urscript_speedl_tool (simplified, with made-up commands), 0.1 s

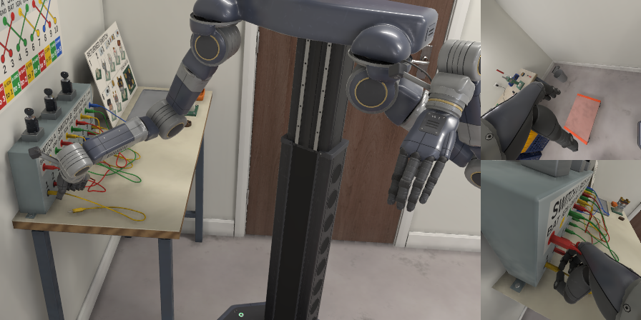R -473 843 1214, -37 93 -1, -1 0 100, 0, tips 19 39 106, 20 55 109, 6 44 66, -10 42 59, -22 41 53. L 320 479 765, 0 100 0, 58 0 81, 96, tips 15 12 123, 21 -106 124, 4 -106 125, -13 -107 122, -28 -104 102. Base. Camera 885, 2 50 87, 100 -5 0

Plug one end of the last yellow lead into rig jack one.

right: speedl(in_tool([0.000, 0.000, 0.000, 0.00, 0.00, 0.00]), a=5)
right: rq_move(241)
right: set_thumb([0.004, -0.010, 0.006])
right: set_index([-0.002, 0.021, 0.007])
right: set_middle([0.000, 0.005, 0.024])
right: set_ring([0.000, 0.000, 0.000])
right: set_little([0.000, 0.000, 0.000])
left: speedl(in_tool([0.000, 0.000, 0.000, 0.00, 0.00, 0.00]), a=5)
left: rq_move(0)
left: set_thumb([0.000, 0.000, 0.000])
left: set_index([0.000, 0.000, 0.000])
left: set_middle([0.000, 0.000, 0.000])
left: set_ring([0.000, 0.000, 0.000])
left: set_little([0.000, 0.000, 0.000])
set_base([0.000, 0.000, 0.00])
